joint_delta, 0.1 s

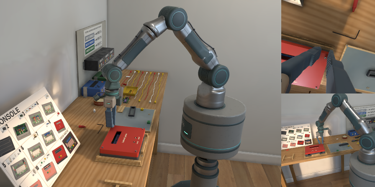R joints -13 38 96 0 45 -145, 597 128 57, 0 0 -100, -37 -93 0, 22. Torso joints 130. Base. Camera 745 1328 660, -22 -91 -35, -98 22 4

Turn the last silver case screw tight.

R494498504500497507500 B500500500
